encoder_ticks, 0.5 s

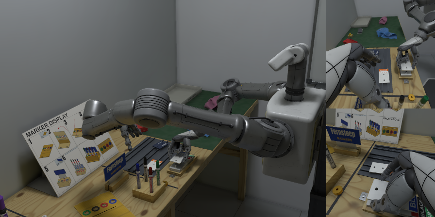R joints 70 42 -90 132 18 -71 132, 518 59 61, 1 53 -85, 100 -3 -1, 30, tips 13 18 134, 16 80 135, 7 48 68, -11 46 60. L joints 107 61 -132 74 0 70 111, 622 221 209, -47 -17 -87, -35 94 0, 104, tips 9 10 133, 25 -112 135, 7 -113 135, -11 -113 131. Torso joints 635. Base. Camera -185 1319 916, 48 -79 -39, -86 -51 -3
2841,2525,1028,3555,2253,1242,3553,30,13,18,134,16,80,135,7,48,68,-11,46,60,3266,2743,546,2891,2049,2849,3309,104,9,10,133,25,-112,135,7,-113,135,-11,-113,131,635,0,0,2048

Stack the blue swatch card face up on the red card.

2837,2514,1025,3546,2247,1240,3549,14,14,46,128,20,54,128,7,48,68,-11,46,60,3266,2743,546,2891,2049,2849,3309,104,9,10,133,25,-112,135,7,-113,135,-11,-113,131,635,0,0,2048
